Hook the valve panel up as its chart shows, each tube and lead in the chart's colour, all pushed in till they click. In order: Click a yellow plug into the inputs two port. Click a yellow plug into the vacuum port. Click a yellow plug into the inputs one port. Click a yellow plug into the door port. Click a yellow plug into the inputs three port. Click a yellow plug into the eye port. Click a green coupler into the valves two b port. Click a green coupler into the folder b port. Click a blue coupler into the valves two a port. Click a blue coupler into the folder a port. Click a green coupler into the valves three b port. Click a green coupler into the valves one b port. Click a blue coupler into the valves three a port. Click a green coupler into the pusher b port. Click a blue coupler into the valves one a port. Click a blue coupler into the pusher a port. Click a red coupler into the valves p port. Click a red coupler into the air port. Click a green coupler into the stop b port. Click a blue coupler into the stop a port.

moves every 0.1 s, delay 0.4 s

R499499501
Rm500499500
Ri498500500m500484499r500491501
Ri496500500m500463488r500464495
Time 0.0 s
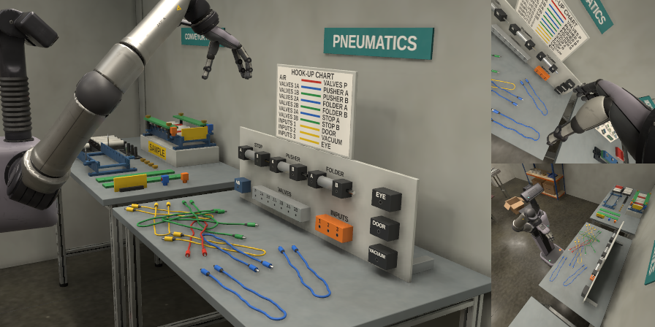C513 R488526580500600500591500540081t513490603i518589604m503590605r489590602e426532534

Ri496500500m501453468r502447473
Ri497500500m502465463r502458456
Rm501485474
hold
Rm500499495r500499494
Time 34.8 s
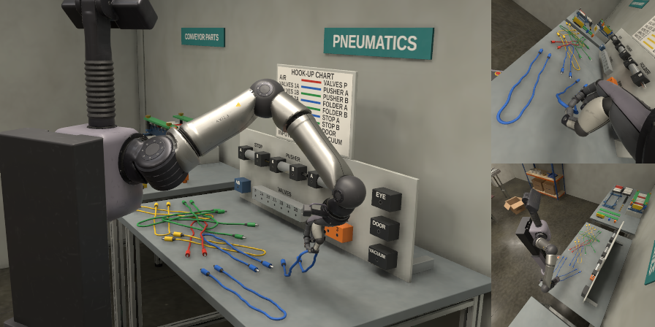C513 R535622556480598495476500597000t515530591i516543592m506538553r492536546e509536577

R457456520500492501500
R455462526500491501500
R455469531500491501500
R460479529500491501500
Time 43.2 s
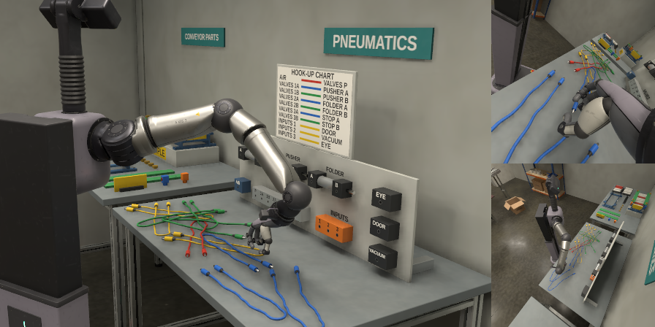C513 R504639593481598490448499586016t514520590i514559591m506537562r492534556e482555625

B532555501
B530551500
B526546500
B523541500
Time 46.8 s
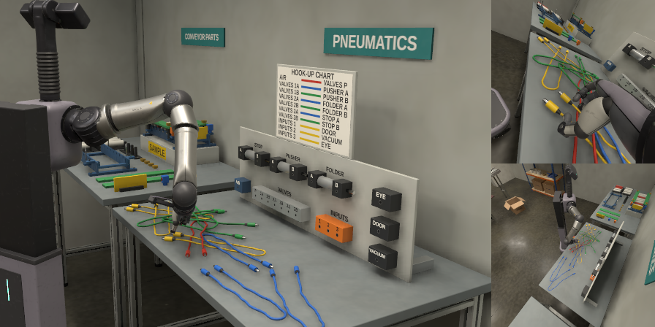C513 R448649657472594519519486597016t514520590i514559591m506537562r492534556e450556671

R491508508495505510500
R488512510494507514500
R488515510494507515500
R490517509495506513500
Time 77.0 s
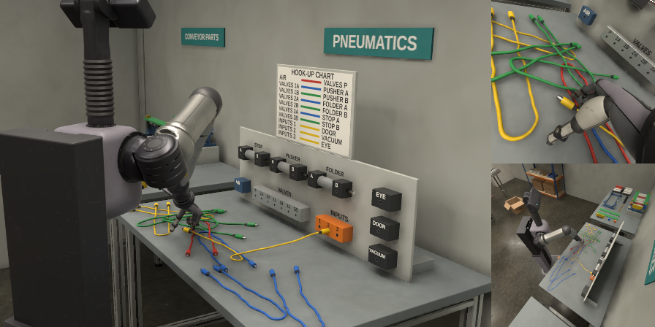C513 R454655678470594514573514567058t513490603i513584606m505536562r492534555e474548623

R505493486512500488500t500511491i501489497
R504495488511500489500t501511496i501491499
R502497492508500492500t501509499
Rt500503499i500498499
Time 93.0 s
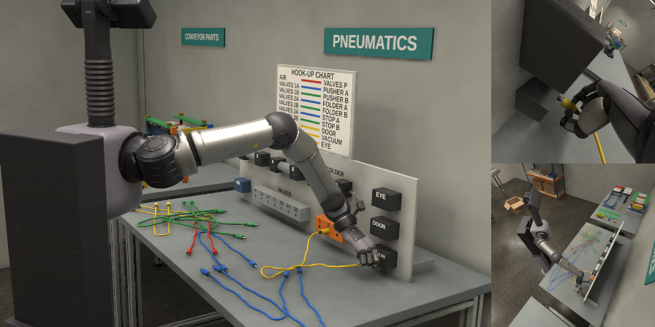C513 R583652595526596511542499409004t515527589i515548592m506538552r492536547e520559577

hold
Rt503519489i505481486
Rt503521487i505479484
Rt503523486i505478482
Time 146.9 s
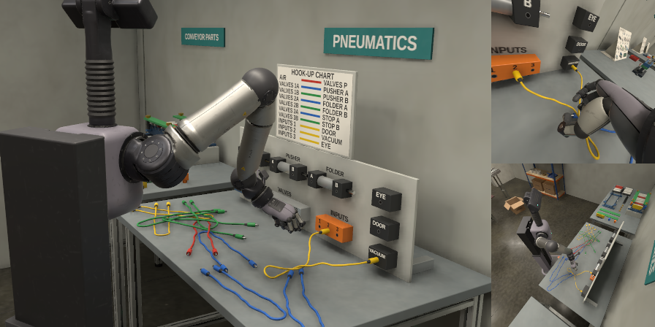C513 R526635624522589540587500451016t514520590i514559592m506536563r492534555e507533581

R460500536501484500500
R469499527501488500500
R481499516501492500500
hold
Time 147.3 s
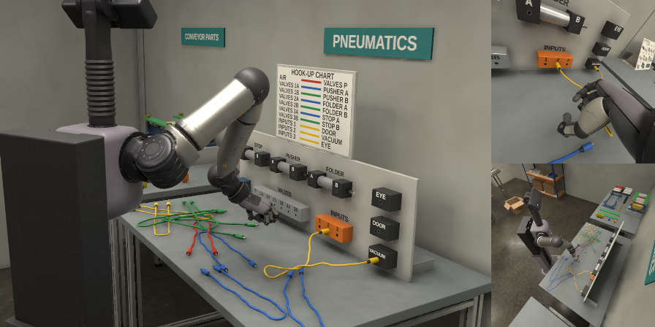C513 R509635639513588545596500472016t514520590i514559592m506536563r492534555e502534592

hold
hold
hold
B501502500
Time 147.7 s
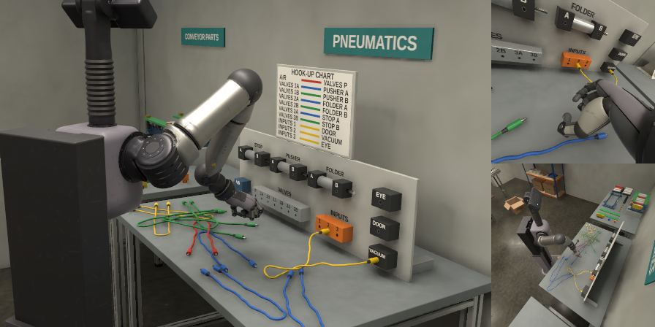C513 R502635645509588547598500481016t514520590i514559592m506536563r492534555e499535597

B504508500
B510517499
B515526499
B520534499
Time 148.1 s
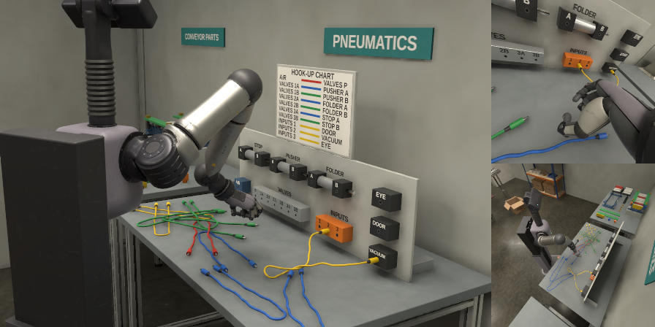C513 R502635645509588547598500481016t514520590i514559592m506536563r492534555e499535597

B524542500
B528548499
B531554499
B534558499
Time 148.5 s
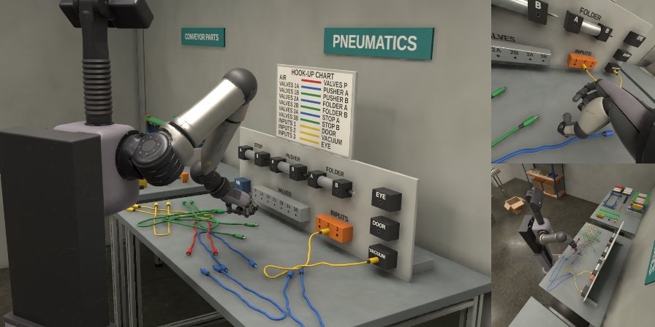C513 R497635654509588547598500481016t514520590i514559592m506536563r492534555e493535607

B535561499
B536562498
B536562498
B535560499
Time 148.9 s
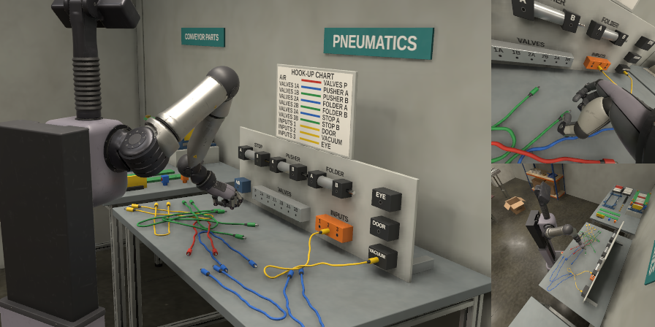C513 R483635679509588547598500481016t514520590i514559592m506536563r492534555e481535628

B533558499
B531554499
B529549499
B525542499
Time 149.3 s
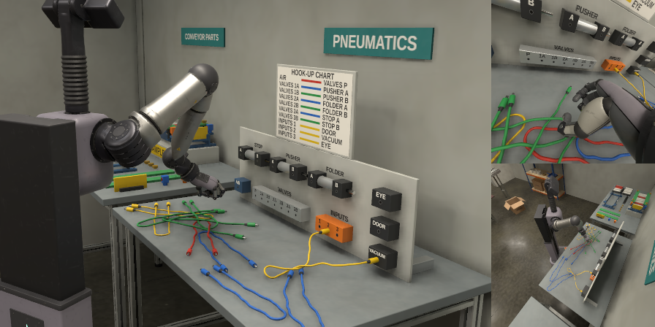C513 R470635701509588547598500480016t514520590i514559592m506536563r492534555e467535654

B520535499
B515527500
B510518500
B505509500
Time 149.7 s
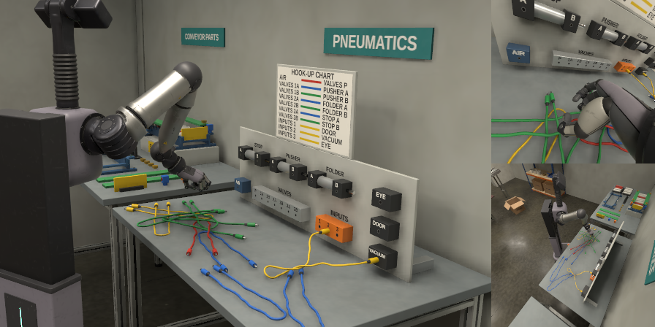C513 R459635722509588546598500480016t514520590i514559592m506536563r492534555e455535674

hold
hold
hold
hold
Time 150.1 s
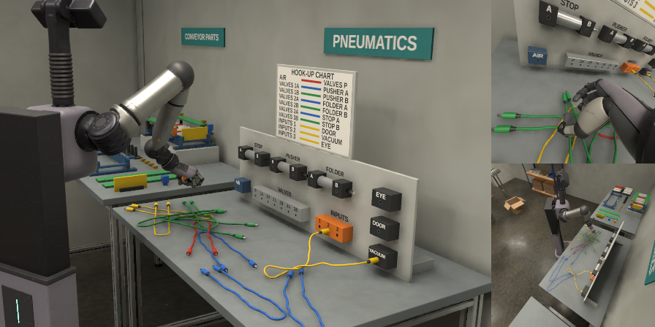C513 R454635730509588546598500480016t514520590i514559592m506536563r492534555e450535682

hold
R492501504500497500500
R483503508500494500500
R468506516501489500500
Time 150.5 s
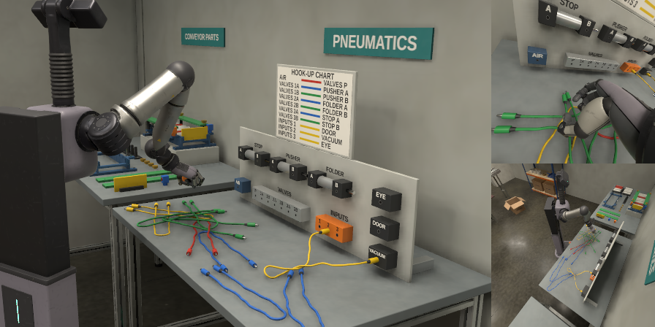C513 R454635730509588547598500480016t514520590i514559592m506536563r492534555e451535682

R456508523501486499500
R448512527501484499500
R447515528501484500500
R455521523501485500500
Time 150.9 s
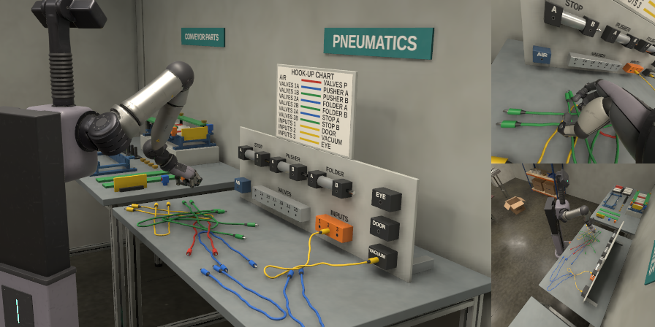C513 R448636733506588548599500488016t514520590i514559592m506536563r492534555e449536685

R467525517502487501500
R481525509501490501500
R491521504501494501500
R497513500
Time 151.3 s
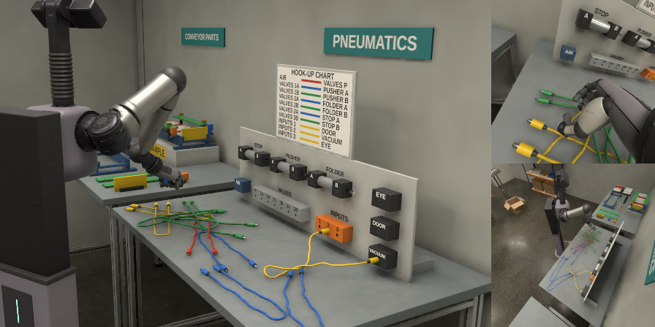C513 R431642742497587549600500506016t514520590i514559592m506536563r492534555e442541697

hold
hold
hold
hold
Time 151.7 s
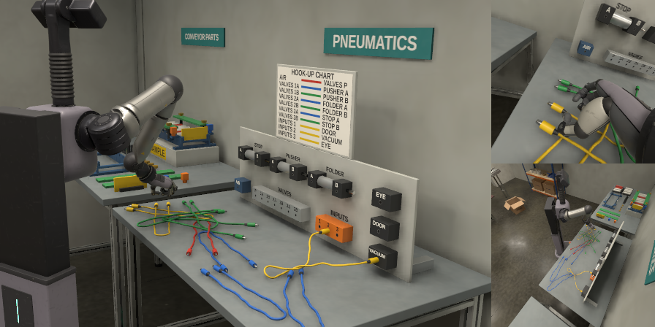C513 R428649744493587549599501513016t514520590i514559592m506536563r492534555e440548702

hold
hold
R500500500
hold
hold
R499500499
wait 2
R500502503500499499500
R502505507
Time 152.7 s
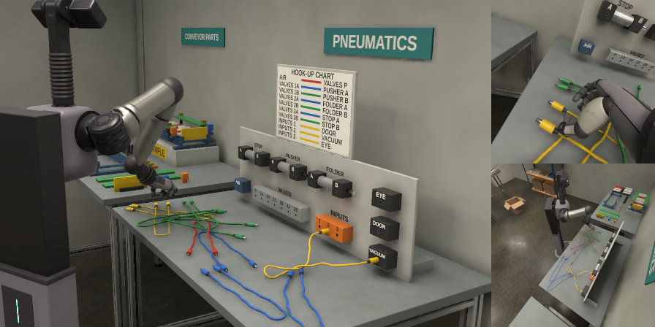C513 R428649743493587549599501513016t514520590i514559592m506536563r492534555e440549702

R505511512
R507516515
R507518514
R505518511500499500500
R503517507
R500516503
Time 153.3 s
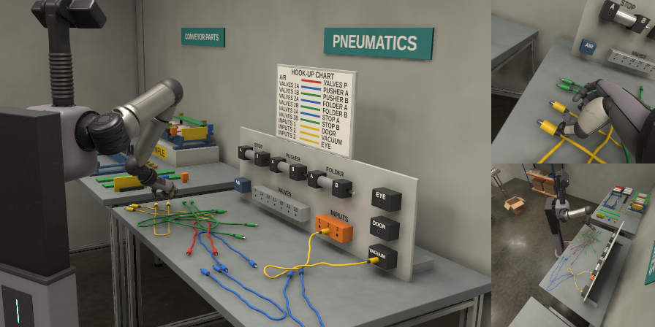C513 R429652746493587549599500514016t514520590i514559592m506536563r492534555e440551703

R499512501
R499508500
hold
hold
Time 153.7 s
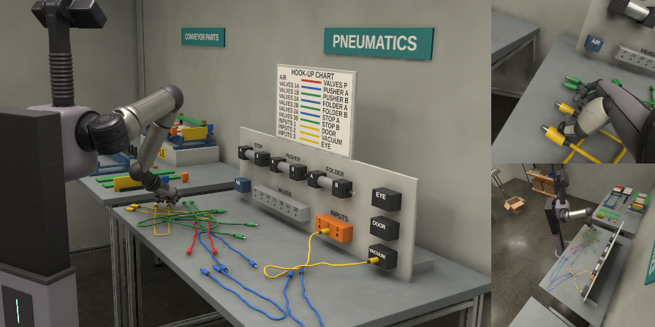C513 R431659750493587549599500515016t514520590i514559592m506536563r492534555e440557705

Rm499500500
Rt501505500i501495500
hold
Ri500495500m500500501
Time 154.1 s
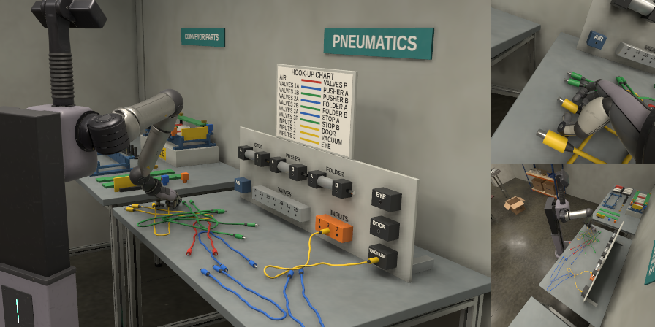C513 R431661750493587549599500515016t514520590i514559592m506536562r492534555e439559706

Rt500502500i500495500
Ri501495500
Rt500502500i501495500
Rt500503500i501495500
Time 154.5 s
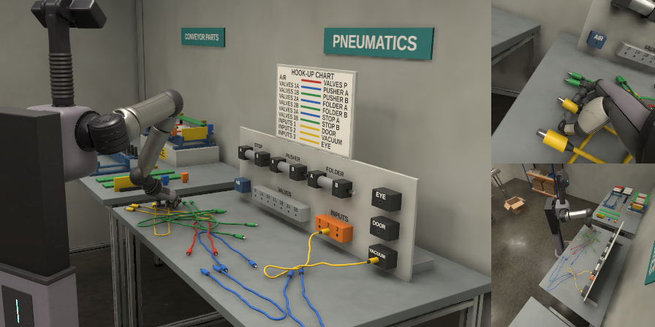C513 R431661750493587549599500515010t515523591i515555592m505536561r492534555e439559706

Rt500502500i500500499
Rt501508496i502490495m500500499r500500499
Rt502518490i503482488m500500498r500500498
Rt503523484i504477482m500500497r500500498
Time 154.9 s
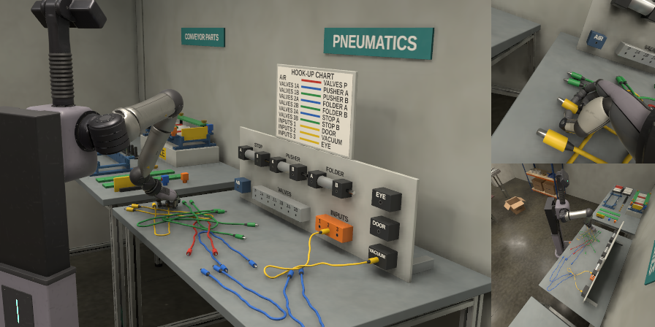C513 R431661750493587549599500515006t515525591i515551592m505536562r492534555e439559706

Rt503524484i504478483r500500498
Rm500500497r500500498
Rt503519489i504481487r500500498
Rt502516492i503484491m500500497r500500498
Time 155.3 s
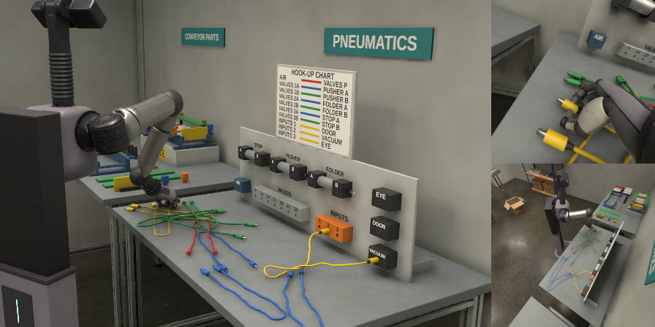C513 R431661750493587549599500515003t515527590i517548591m505536560r492534554e439559706

Rt501512495i502488494r500500498
Rt501512494m500500498r500500498
Ri502487493m500500498r500500498
hold
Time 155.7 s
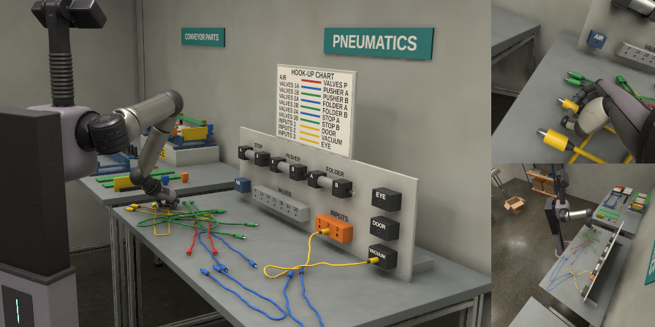C513 R431661750493587549599500515002t515528590i515548591m505536557r492534551e439559706

Rm500501498r500501498
hold
hold
hold
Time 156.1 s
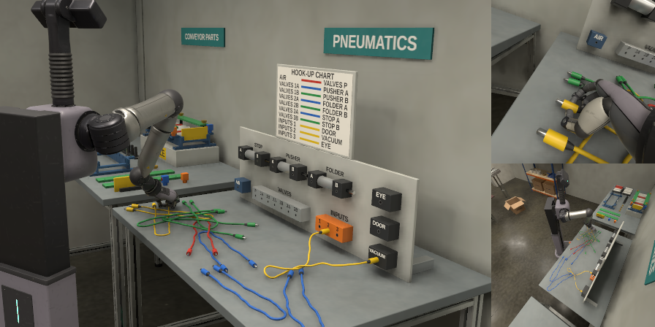C513 R431661750493587549599500515003t514527590i516548592m505537554r492534549e439559706

hold
hold
hold
hold
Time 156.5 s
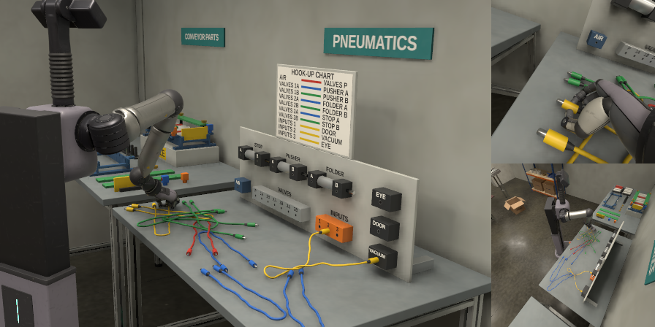C513 R431661750493587549599500515003t514527590i515548592m505537553r492535547e439559706

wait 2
R499497500
R499492500
R499484500501501500500
R498475500
R498468502502501500500
R498463502
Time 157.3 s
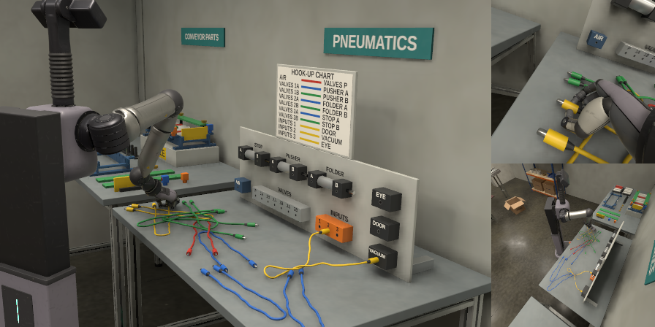C513 R431661750493587549599500515003t514527590i515548592m505537553r492535547e439558706

R498460503502502499500
R496456503502503499500
R494451503504504499500
R492446504505505499500
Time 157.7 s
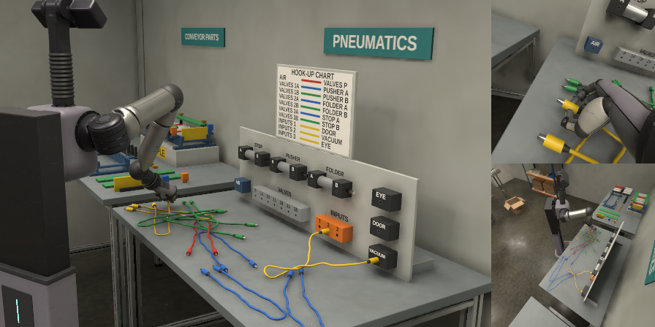C513 R431652750493586550599500514003t514527590i515548592m505537553r492535547e440550703

R491441504506506498500
R490438504507507498500t502515492i503485490r500501499
R488437503507507497500t503517491i504483489
R488436504507507497500t503520489i504481487
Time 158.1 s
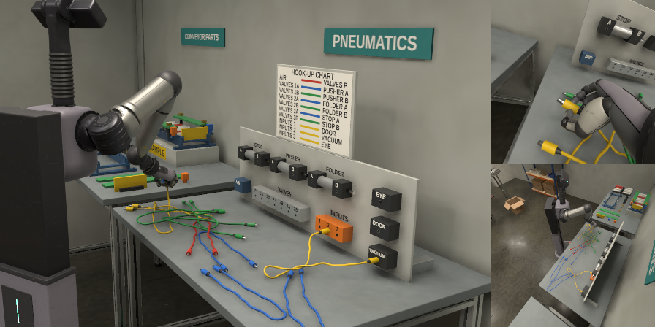C513 R430637751496584554599498510003t514527590i515548592m505537553r492535547e438539697

R488436504507507497500t504519489
R489436504507507497500t505521487i505479485
R489437502507508497500t505523485i505478483
R488437498507508497500e490479475
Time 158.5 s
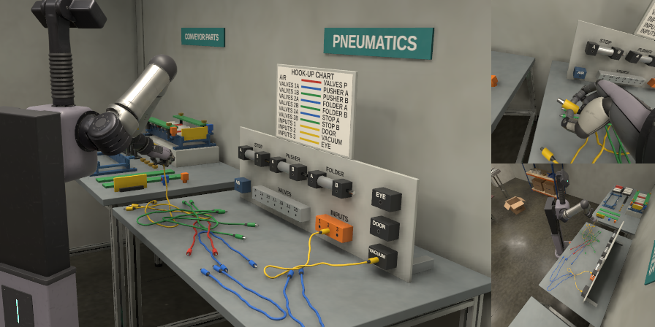C513 R426613753503579561600495501003t513528590i515548592m505537553r492536547e435527689

R488439490507509496500
R488441482507510496500t505524484i506477482
R489443475507511495500e496487474
R488445470506511495500e498489474
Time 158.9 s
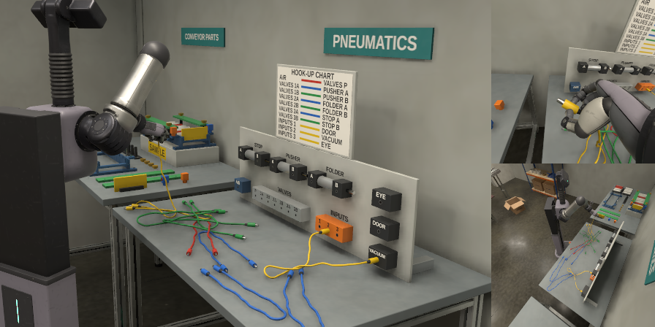C513 R423594754511574566599492493003t514528590i515548592m505537553r492536546e430518680

R489445468505511494500
R489445468504511494500
R489446469503512494500
R489450470502511495500
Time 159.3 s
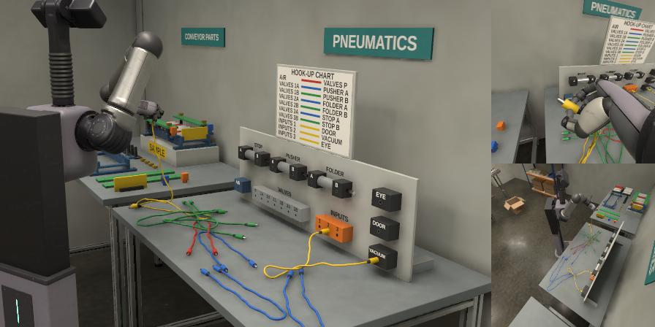C513 R420574748522568570597489480002t514528590i515548592m505537553r492536546e429512671

R491460476501509496500
R494471483500507497500
R497484492
hold
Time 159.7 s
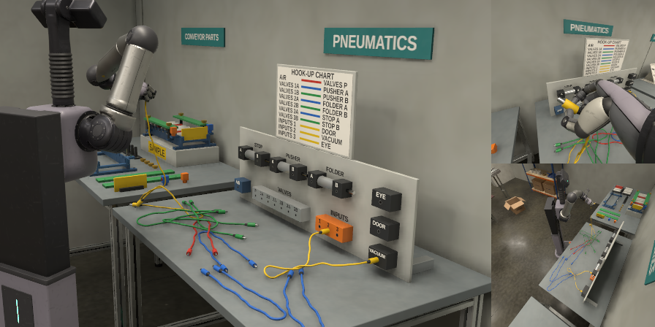C513 R417555737536562570593484467002t514528590i515548592m505537553r492536546e424508661

hold
hold
hold
hold
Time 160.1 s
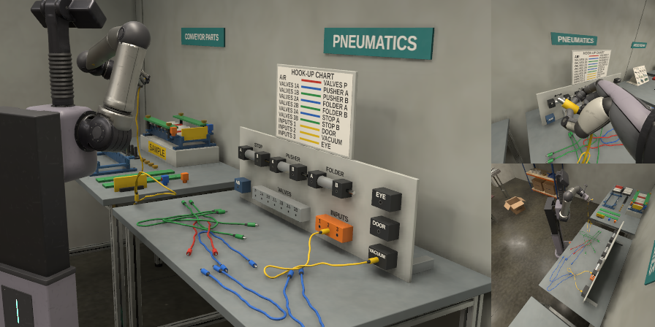C513 R415546731542561567590481460002t514528590i515548592m505537553r492536546e422507657

hold
R499500501
hold
hold
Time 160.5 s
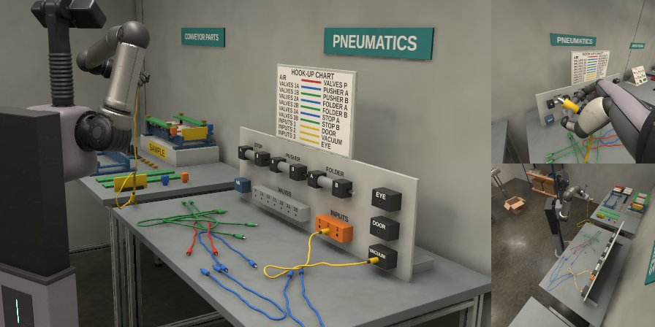C513 R415545731543561567590481460002t514528590i515548592m505537553r492536546e422507657

R500500501
hold
hold
B499498500
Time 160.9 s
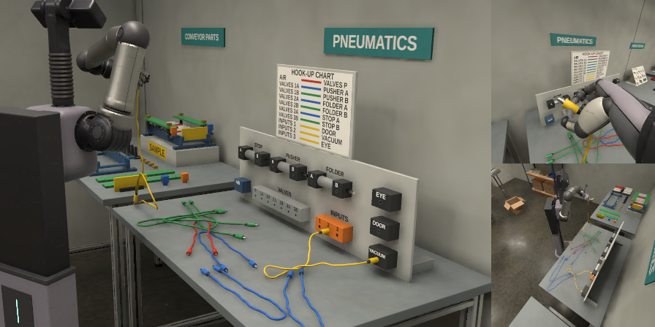C513 R415546731543561567590481460002t514528590i515548592m505537553r492536546e422507657

B494491500
B488480500
B482470500
B476461500
